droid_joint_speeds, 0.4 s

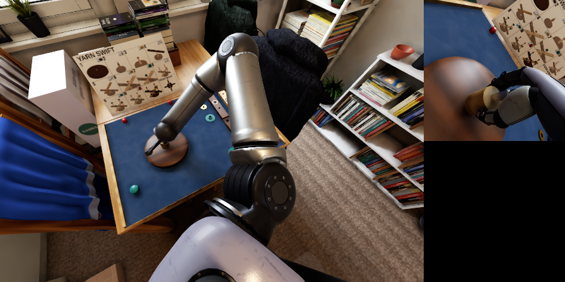R joints 122 46 25 121 39 48 -67, 475 -195 81, -1 0 -100, 97 -24 -1, 31, tips 12 17 104, 20 61 105, 5 60 105, -9 36 47. Torso joints 748. Base. Head -52 59. Camera 93 -56 665, 32 -40 -86, -78 -62 0

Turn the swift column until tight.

[-0.39, -0.43, 0.53, -0.52, 1.20, 1.01, 1.16, 0.80, 0.000, 0.000, 0.000, 0.000, 0.000, 0.000, 0.000, 0.000, 0.000, 0.000, 0.000, 0.000, -0.002, 0.000, 0.000, 0.000, 0.00, 0.00]
